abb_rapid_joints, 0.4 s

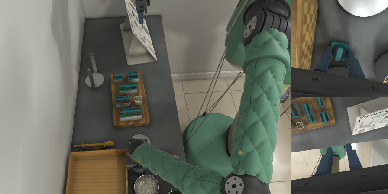R joints 108 32 -111 123 -84 73 -115, 601 -24 1201, 0 0 -100, 37 -93 0, 30. L joints 16 84 -60 111 65 -53 -36, 459 592 822, -1 -1 -100, -94 -34 1, 34. Torso joints 878. Base. Camera 317 1024 2017, 14 -57 -81, -97 -24 -1
T_ROB_R: MoveAbsJ [107.6,32.5,-111.1,122.9,-83.8,72.6,-114.7], vmax, fine, tool0;
T_ROB_R: g_MoveTo 29.8;
T_ROB_L: MoveAbsJ [16.4,84.3,-60.2,111.4,64.8,-52.6,-36.0], vmax, fine, tool0;
T_ROB_L: g_MoveTo 33.8;
Set_torso [878.0];
Set_base [0.0,0.0,0.0];

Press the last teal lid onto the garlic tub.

T_ROB_L: MoveAbsJ [16.3,84.4,-60.2,111.6,64.4,-52.2,-35.7], vmax, fine, tool0;
T_ROB_L: g_MoveTo 0.0;
Set_base [0.0,0.2,0.0];
